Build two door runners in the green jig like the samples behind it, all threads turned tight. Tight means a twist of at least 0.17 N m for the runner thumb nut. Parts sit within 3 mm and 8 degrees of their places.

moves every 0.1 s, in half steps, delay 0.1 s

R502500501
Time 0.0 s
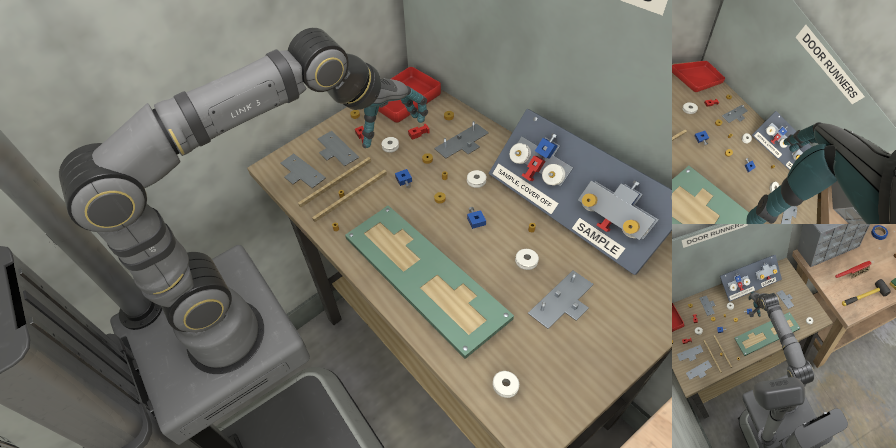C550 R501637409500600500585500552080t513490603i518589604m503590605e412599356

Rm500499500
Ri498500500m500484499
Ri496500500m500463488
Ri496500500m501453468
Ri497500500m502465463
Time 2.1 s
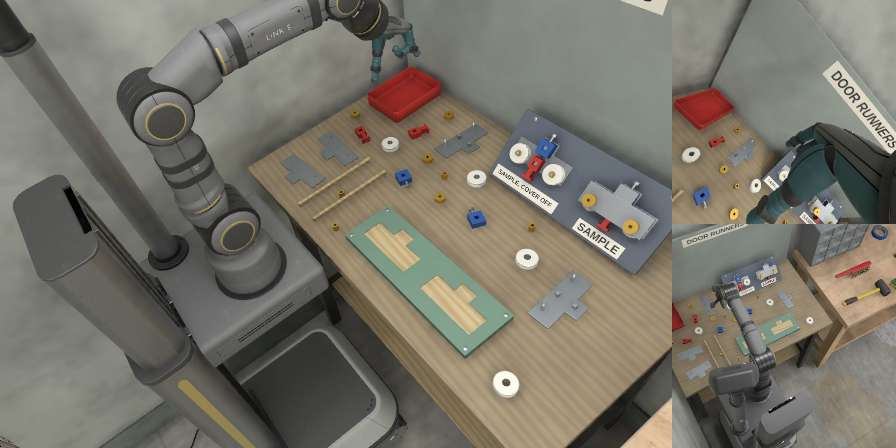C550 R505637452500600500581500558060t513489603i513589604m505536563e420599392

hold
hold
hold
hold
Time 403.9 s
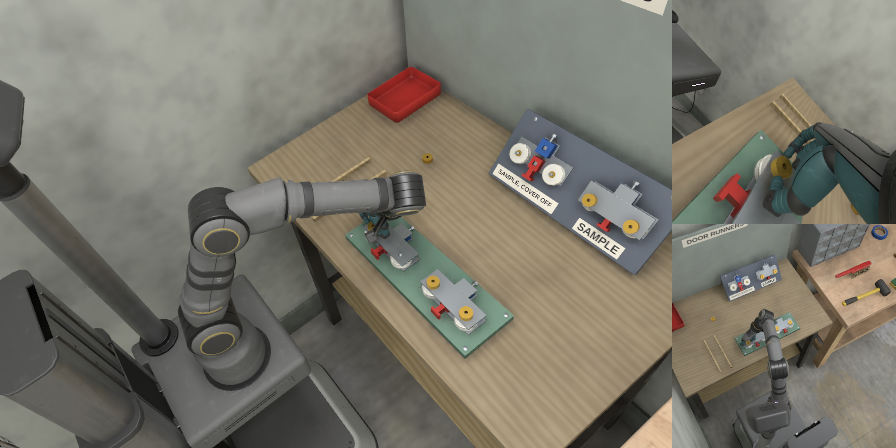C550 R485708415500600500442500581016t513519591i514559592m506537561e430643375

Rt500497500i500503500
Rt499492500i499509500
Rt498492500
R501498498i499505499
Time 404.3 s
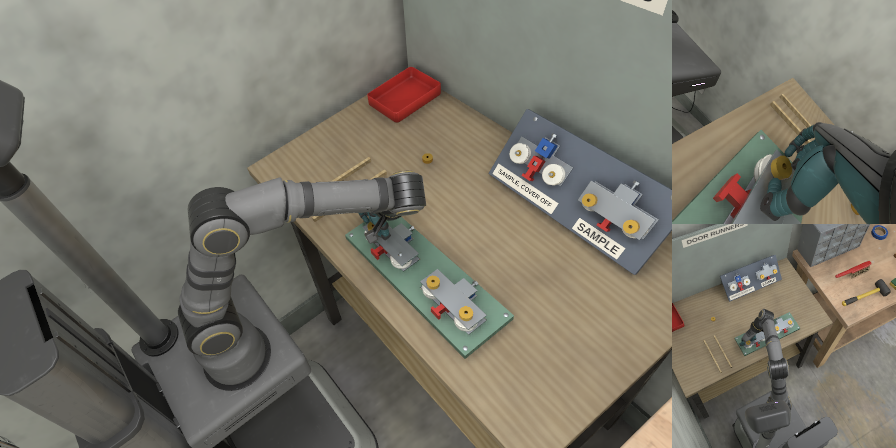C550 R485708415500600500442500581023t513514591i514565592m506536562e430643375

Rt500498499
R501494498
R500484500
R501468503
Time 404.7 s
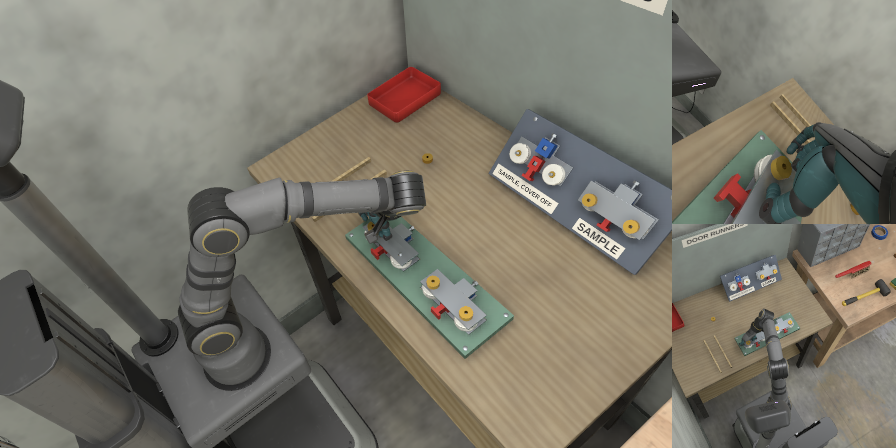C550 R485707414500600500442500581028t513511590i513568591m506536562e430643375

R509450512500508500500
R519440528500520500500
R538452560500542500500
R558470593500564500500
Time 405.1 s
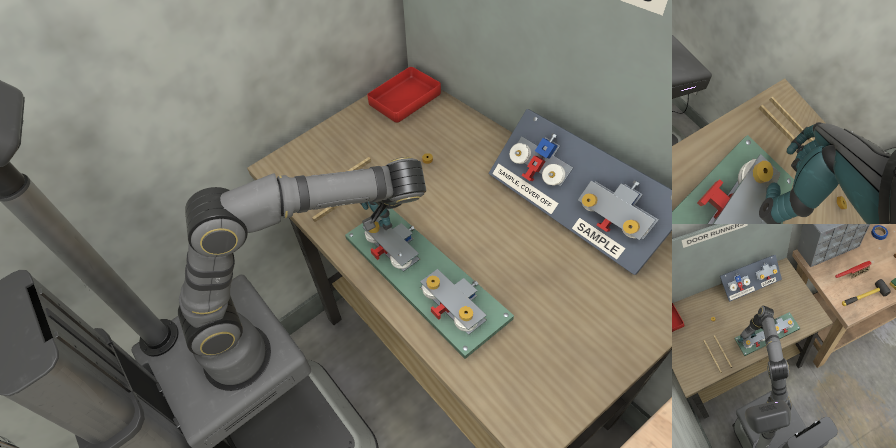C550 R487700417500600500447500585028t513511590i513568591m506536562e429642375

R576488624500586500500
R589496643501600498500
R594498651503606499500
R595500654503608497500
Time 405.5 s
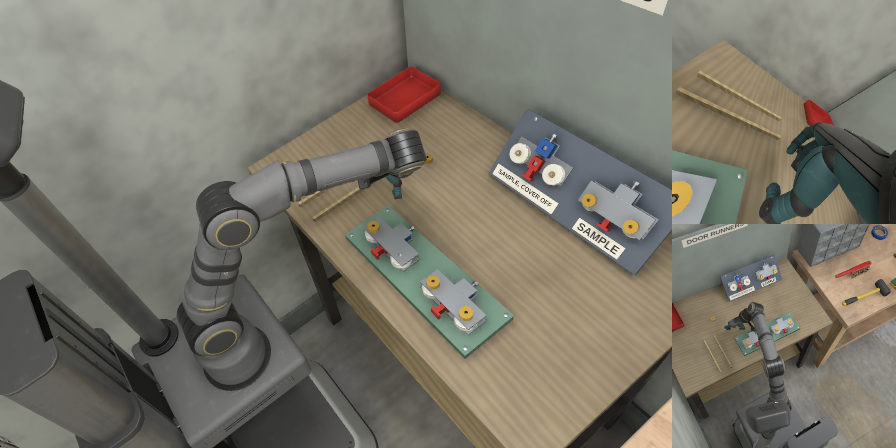C550 R499697437500600498492502600028t513511590i513568591m506536562e432645379

R593510649503604497500
R585524640503596497500
R568550612503576497500
R548570579503554497500
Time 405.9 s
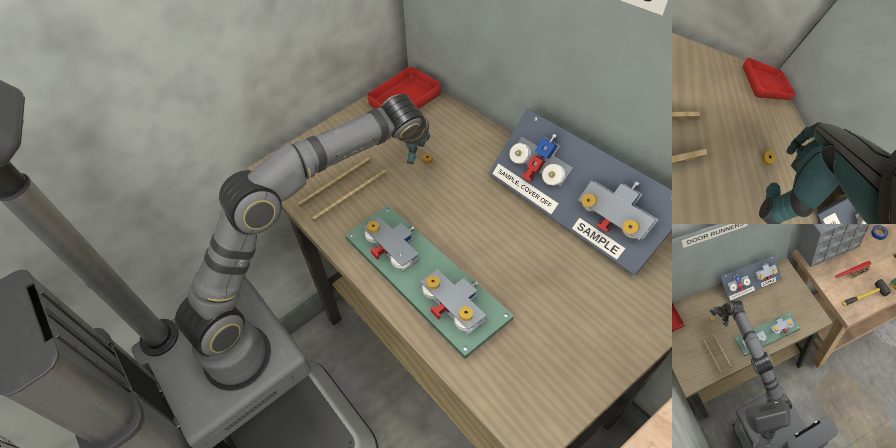C550 R514699460499600499548502588028t513511590i513568591m506536562e438653393

R527572544501532496500
R512560519
R504538506
hold
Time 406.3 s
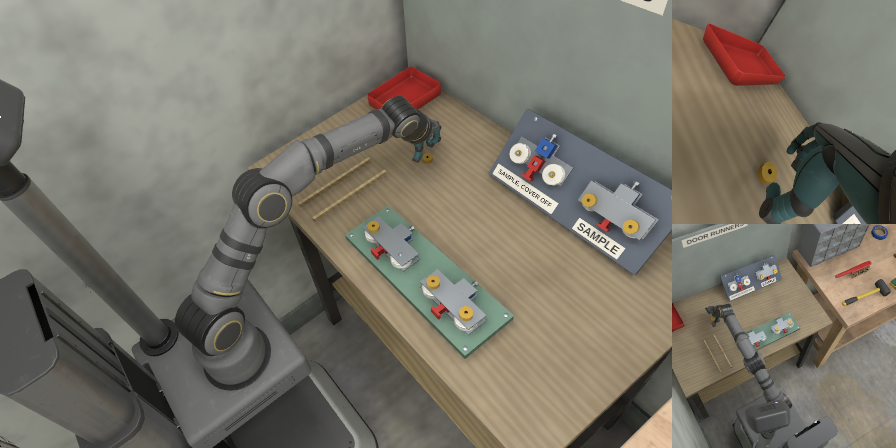C550 R518710468500600499563501578028t513511590i513568591m506536562e440660401

hold
hold
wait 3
R501504498t500505500i500495500
R501510498
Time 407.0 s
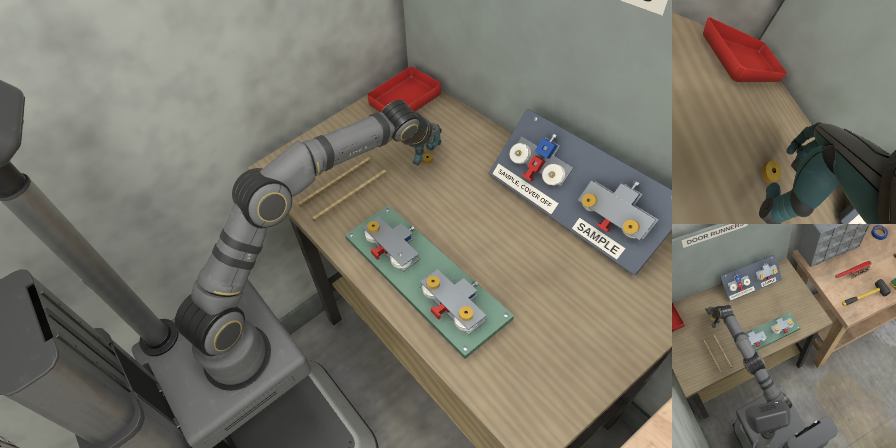C550 R518712468500600500563500577028t513511590i513567591m506536562e440661401

R501518498i501495500
R501522498i501495500
R501522498t501502500i501495500
R500518500i500495500
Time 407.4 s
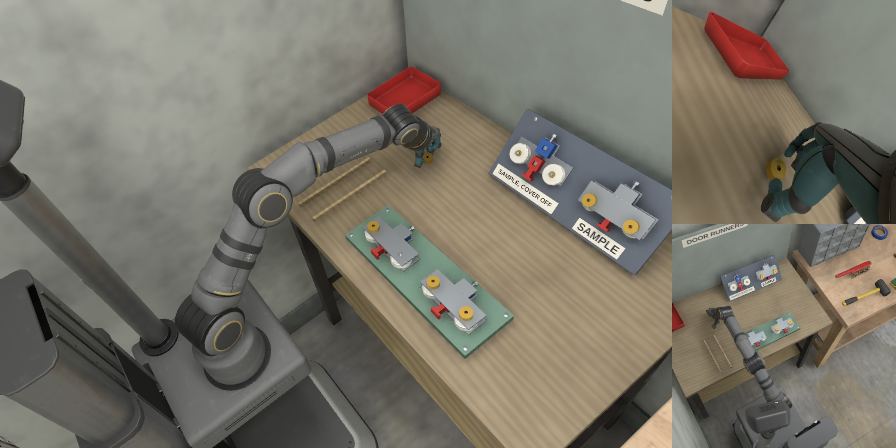C550 R518715468500600500563500577019t513516590i514561591m506536562e440661401

Rt500502500i500495500
Rt500504500i500495500
Ri501495500
R501500498t501504500i501495500
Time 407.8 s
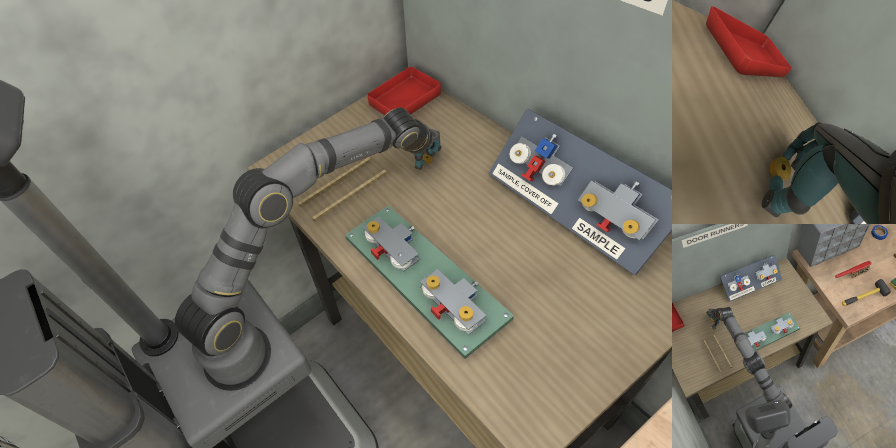C550 R518717468500600500563500577013t514520590i515555591m506536562e440661402

Rt500500499i500499500
Rt500503499i500497499m500500499
Rt501506498i501495497m500500497
Rt500507498i501494497
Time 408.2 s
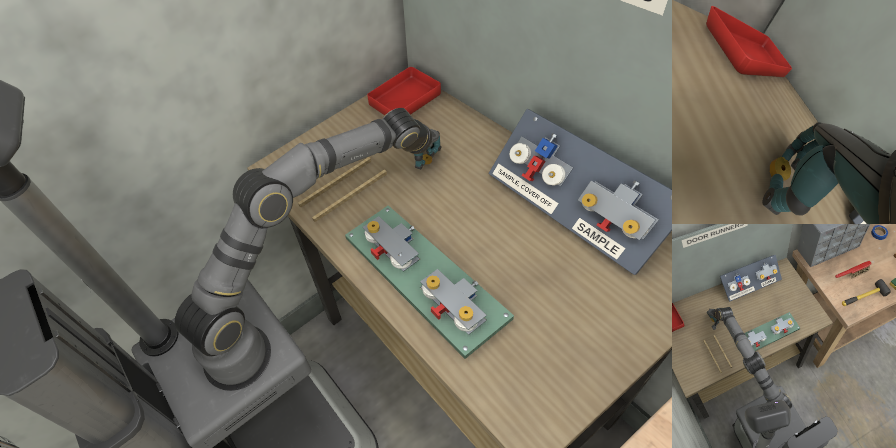C550 R518717468500600500563500577011t514521590i515553592m506536562e440661402

Rt500507498i501491496m500500497
Rm500500497
R501492498t500507497
R501482498m500500497
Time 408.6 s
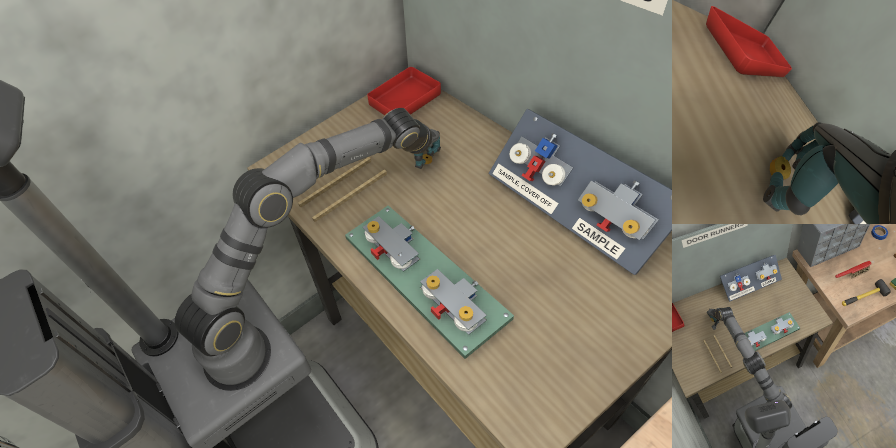C550 R518717468500600500563500577010t515522591i515554592m506537558e440661402

R501460498
R500436500
R499420491500496500500i502490495m500500498
R494414475502490501500
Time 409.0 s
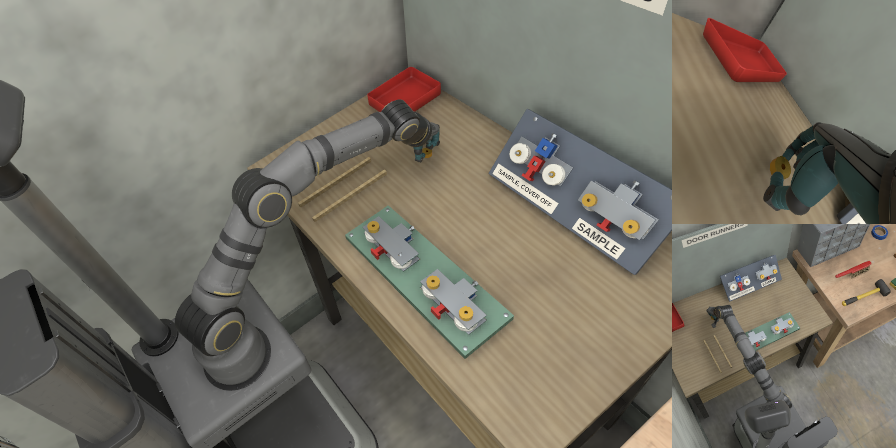C550 R518710468500600500563500577010t515523591i514554592m506537555e440660401

R486424444502478501500
R476442408500462500500m500501499e479446439
R465466379500450500500
R460482358500440500500
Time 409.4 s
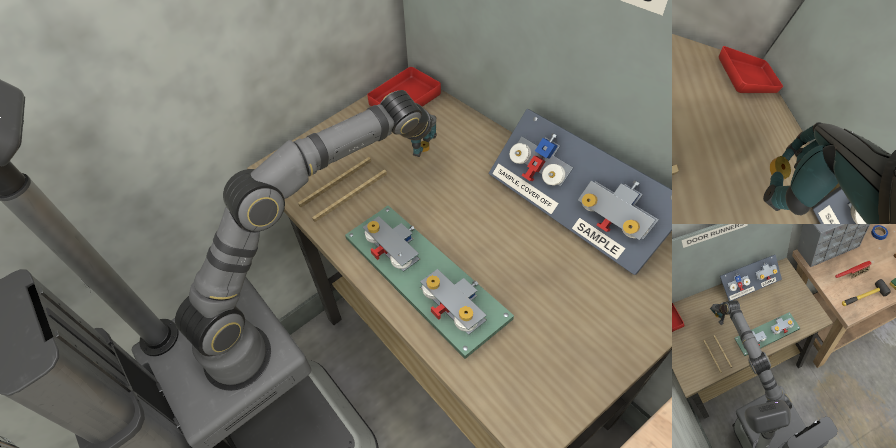C550 R516698458500600500552500586010t515523591i515554592m506537553e438655395

R456492346499434502500
R454498341499432502500
R454500341499432502500
R454500339499432502500
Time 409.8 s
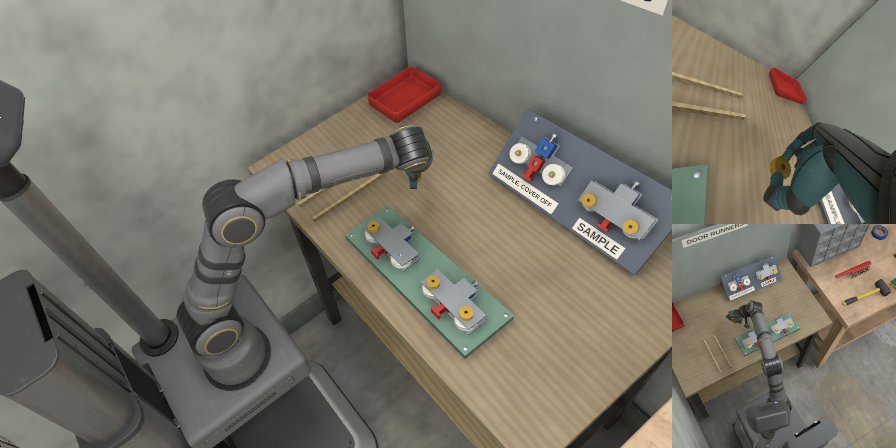C550 R509697433501600500518500598010t515523591i515554592m506538553e434646381

R457500344499434502500
R460500353499438502500
R465508379499448502500
R475522410499460502500
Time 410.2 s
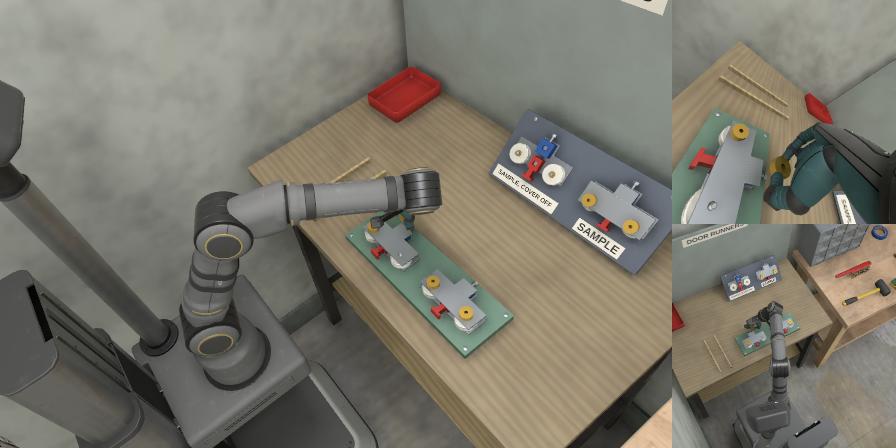C550 R502697408501600500482500598010t515523591i515554592m506538553e432644373

R484532443499474502500
R493538472
R498530489
hold
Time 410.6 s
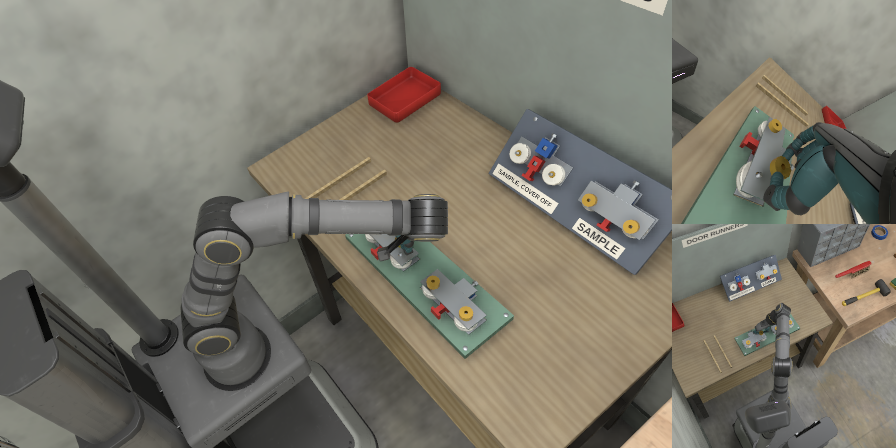C550 R499702399500600500468500595010t515523591i515554592m506538553e433644371

hold
R500502500t499506498m500500499
hold
hold
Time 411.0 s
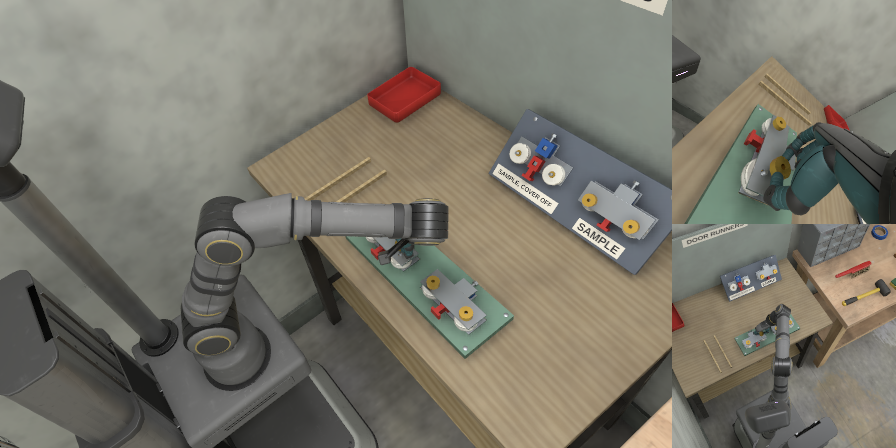C550 R499704399500600500467500595010t514523591i515554592m506538553e434644371

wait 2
R501500498
R498502495502500501500
R495506492
R495506490504500499500
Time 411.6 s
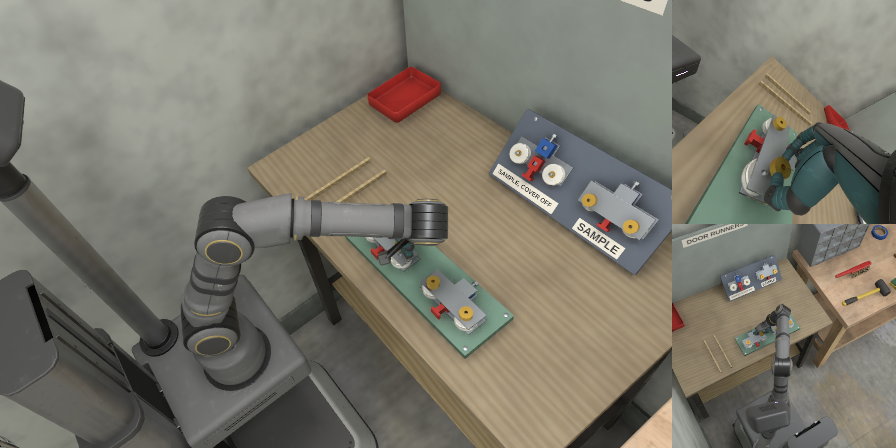C550 R499704399500600500467500595010t514523591i515554592m506538552e434644371

R496508492
R499508496
R501510498500500500500
R500510500
